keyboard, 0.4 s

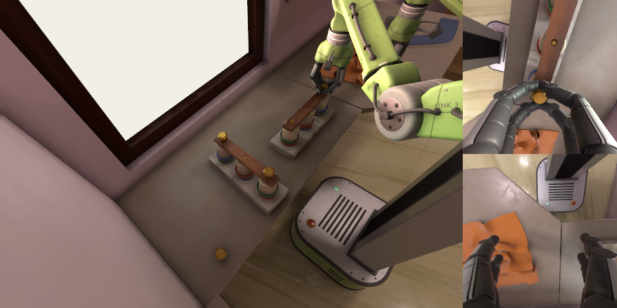R 467 465 667, 0 100 0, -69 0 -73, 126, tips 18 -74 147, 18 74 147, -18 74 147, -18 -74 147. L 254 472 582, 0 100 0, -87 0 50, 0, tips 19 3 144, 18 -6 145, -18 -5 145, -18 5 145. Base. Camera 603, -7 81 58, 100 9 0

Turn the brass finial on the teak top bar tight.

L> e44
